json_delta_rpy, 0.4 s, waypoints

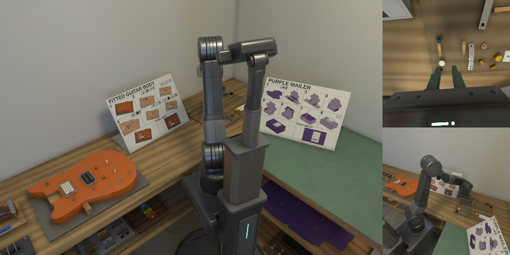R 476 -217 975, 0 1 -100, 33 -94 -1, 25. Base. Camera -783 451 1869, 75 -31 -59, -40 -91 -4

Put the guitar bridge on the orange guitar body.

{"arm": {"position": {"x": 19.6, "y": -77.6, "z": -38.1}, "rotation": {"roll": -0.4, "pitch": -0.1, "yaw": 0.4}}}
